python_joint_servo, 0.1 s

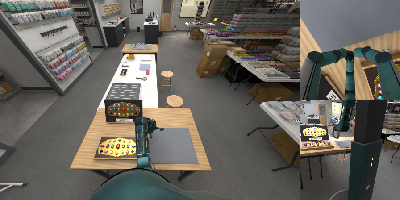R joints 14 13 97 -32 -85 -128, 467 -155 71, 1 -1 -100, -35 94 -1, 16, tips 0 -15 151, 15 8 151, -14 8 151. Torso joints 791. Base. Head -19 45. Camera 107 -27 833, 67 -23 -71, -33 -94 0
arm.servo_j([0.237, 0.232, 1.684, -0.567, -1.482, -2.242])
arm.gripper.move(0.016)
arm.move_thumb(0.000, -0.015, 0.151)
arm.move_index(0.015, 0.008, 0.151)
arm.move_middle(-0.014, 0.008, 0.151)
torso.move(0.791)
base.move(0.000, 0.000, 0.000)
head.move(-0.339, 0.786)

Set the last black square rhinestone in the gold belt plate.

arm.servo_j([0.098, 0.162, 1.828, -0.634, -1.647, -2.147])
arm.gripper.move(0.001)
arm.move_thumb(0.000, -0.008, 0.148)
arm.move_index(0.003, 0.001, 0.145)
arm.move_middle(-0.003, 0.002, 0.146)
